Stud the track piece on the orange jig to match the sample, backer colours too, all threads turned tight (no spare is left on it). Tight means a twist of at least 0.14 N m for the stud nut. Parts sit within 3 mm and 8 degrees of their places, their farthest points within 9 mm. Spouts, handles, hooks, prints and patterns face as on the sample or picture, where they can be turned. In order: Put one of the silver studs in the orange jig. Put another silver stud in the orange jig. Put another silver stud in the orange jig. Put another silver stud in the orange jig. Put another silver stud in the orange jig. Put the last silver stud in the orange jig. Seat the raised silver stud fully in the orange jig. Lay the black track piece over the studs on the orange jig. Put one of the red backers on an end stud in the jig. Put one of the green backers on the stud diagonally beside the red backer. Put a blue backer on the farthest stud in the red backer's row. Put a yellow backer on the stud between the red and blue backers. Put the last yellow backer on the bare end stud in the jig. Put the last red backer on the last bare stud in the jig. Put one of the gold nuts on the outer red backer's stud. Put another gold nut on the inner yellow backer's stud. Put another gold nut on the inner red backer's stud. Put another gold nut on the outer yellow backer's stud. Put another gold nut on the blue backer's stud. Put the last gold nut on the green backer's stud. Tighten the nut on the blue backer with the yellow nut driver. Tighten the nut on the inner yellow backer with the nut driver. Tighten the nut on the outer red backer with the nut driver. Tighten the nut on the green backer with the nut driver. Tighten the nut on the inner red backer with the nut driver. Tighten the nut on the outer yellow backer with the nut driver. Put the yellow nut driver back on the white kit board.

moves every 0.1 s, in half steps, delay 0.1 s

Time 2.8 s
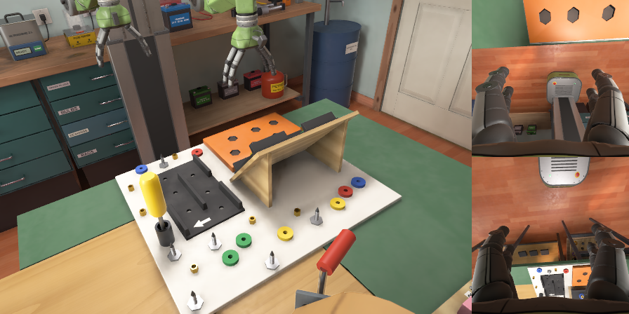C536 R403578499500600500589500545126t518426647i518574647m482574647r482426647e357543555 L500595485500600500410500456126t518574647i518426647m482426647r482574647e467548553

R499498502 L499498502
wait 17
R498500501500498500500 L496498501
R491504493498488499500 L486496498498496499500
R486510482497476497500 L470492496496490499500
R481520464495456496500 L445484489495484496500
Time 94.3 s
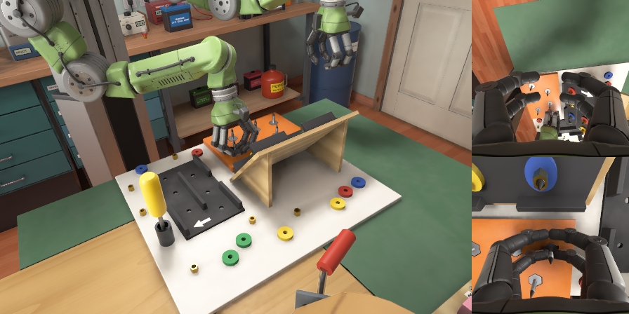C536 R489623422514596478416500446000t518492630i518505630m482510630r482491630e403567432 L551581456501600500538500407030t518523631i518477631m482477631r482523631e489543495

hold
R497498502
R496498505
R497498504
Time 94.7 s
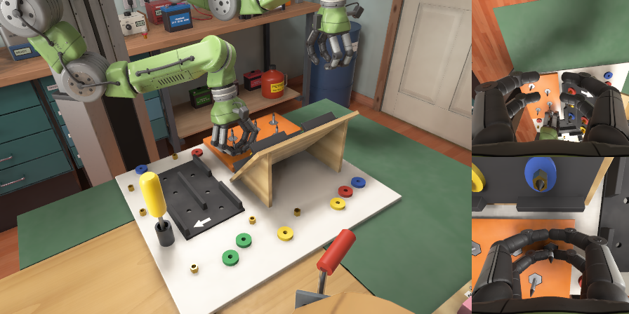C536 R489623422514596478416500446000t518492630i518505630m482510631r482491630e403567432 L551581456501600500538500407030t518523631i518477631m482477631r482523631e489543495

hold
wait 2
R498500501
R498504501
R498504501
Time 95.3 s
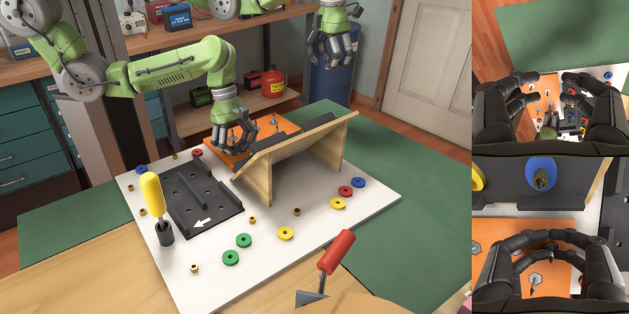C536 R489623423515596478416500446000t518492630i518505630m482510631r482491630e403567432 L551581456501600500538500407030t518523631i518477631m482477631r482523631e489543495

R498504501
hold
hold
hold
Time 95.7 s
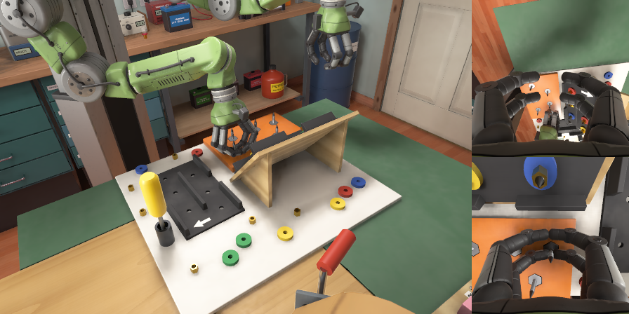C536 R489624423515596478416501446000t518492630i518505630m482510631r482491630e403568432 L551581456501600500538500407030t518523631i518477631m482477631r482523631e489543495

Rt500500499i500499500m500498499r500502499 L497498504i500502499m500502499r500498499
R498498501t500494501i500507500m500504499r500495500 Lt500498499i500505498m500505498r500495498
Rt500488502i500515501m500511500r500489501 Lt500500499i500502499m500502499r500498499
Rt500486502i500517500m500512500r500487500 Lt500497499i500505499m500505499r500495499
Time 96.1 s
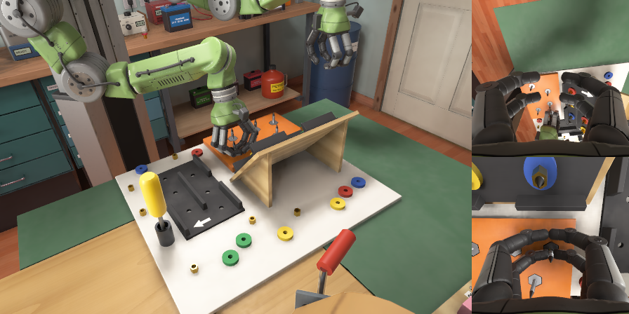C536 R489624423515597478416500446000t518490630i518506630m482511631r482490630e403567432 L551581456501600500538500407028t518522631i518478630m482479630r482522630e489543495

R498498501 Lt500500501i500499501m500499501r500501501
R498494501t500496500i500507500m500505500 Lt500500501i500498501m500498501r500502501
R498482501
R498466501t500500499 L496500500
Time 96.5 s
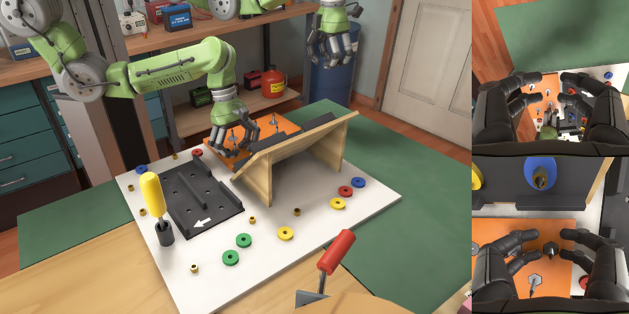C536 R489623423515596478416500446029t518477632i518522630m482522631r482478630e402567432 L551581456501600500538500407025t518521631i518480630m482480630r482520630e489543495

R500444500e504498500 L484502493500494500500e491494500
R502430495 L471508484500484500500
R510428474504502503500 L447516470500472500500
R520436450506504506500 L428524458500462500500
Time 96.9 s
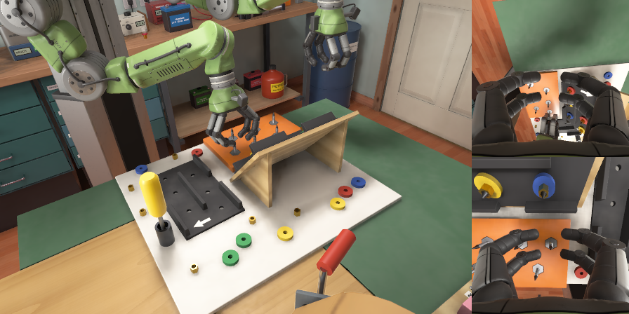C536 R489613422515596478416501446030t518477631i518523630m482523631r482477630e403566432 L548582454501600500542500409027t518522631i518479630m482479630r482521630e487543495

R530442426508504507500 L416528448500456500500
R532448413511504508500 L411532444501454502500
R525450406511504508500 L409532443501454502500
R513452404510504506500 L410532445500452500500
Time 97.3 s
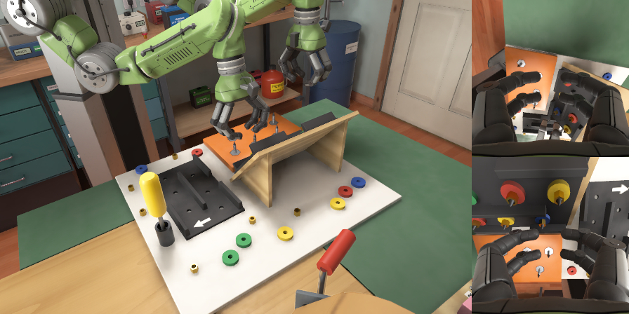C536 R494601408510598484414501448030t518477631i518523630m482523630r482477630e415562431 L532588444501600500567500426027t518522631i518478630m482479630r482522630e477550493

R492456404507504505500 L408530446498452501500
R471462404505504504500 L407530444498452501500
R455468406 L407528444498452501500
R447476408e495470480 L408530446498450501500
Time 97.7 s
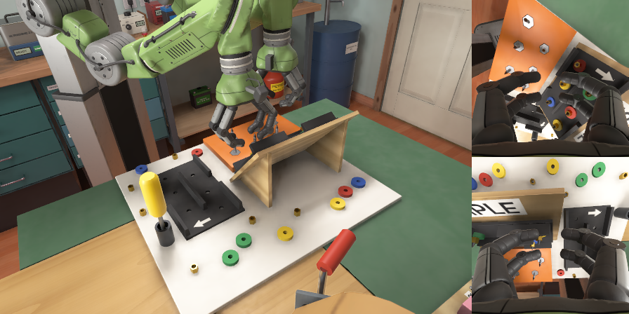C536 R494592388506599491413501451030t518477631i518523630m482523630r482477630e424555425 L513595432501600500589500453027t518522631i518478630m482478630r482522630e468557490

R442482413 L411530447498450501500
R438486413497502499500 L410530445499452503500
R436490414495502498500 L411530444499452503500
R433496416492502498500 L410532445500452500500
